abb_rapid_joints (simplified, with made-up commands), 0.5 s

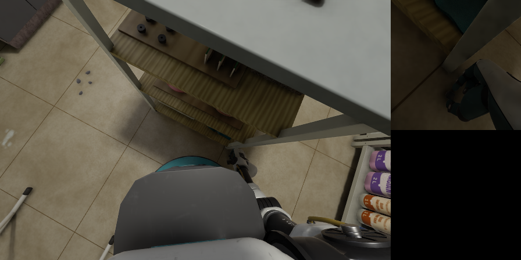R joints 16 9 47 42 -9 -16, 258 -295 26, -17 20 -97, 93 -29 -22, 10, tips 15 29 123, 15 65 125, 6 44 74, -10 40 65, -22 39 59. Torso joints 9. Base. Head -5 50. Camera 295 -9 994, 16 -5 -98, -8 -100 4
MoveAbsJ [15.6,8.9,46.8,42.4,-8.8,-16.0], v10, fine, tool0;
g_MoveTo 9.9;
Set_thumb [14.9,29.1,123.4];
Set_index [15.4,64.5,124.8];
Set_middle [6.3,43.6,73.5];
Set_ring [-9.7,40.1,65.4];
Set_little [-21.5,39.3,59.1];
Set_torso [9.2];
Set_base [0.0,0.0,0.0];
Set_head [-5.1,50.0];

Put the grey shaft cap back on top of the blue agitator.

MoveAbsJ [17.1,10.1,44.4,61.5,-7.3,-34.7], v200, fine, tool0;
g_MoveTo 13.5;
Set_thumb [14.8,26.5,123.9];
Set_index [14.9,67.1,125.2];
Set_middle [6.2,43.6,74.0];
Set_ring [-9.7,40.2,65.9];
Set_little [-21.4,39.3,59.6];
Set_base [-0.2,0.0,0.0];
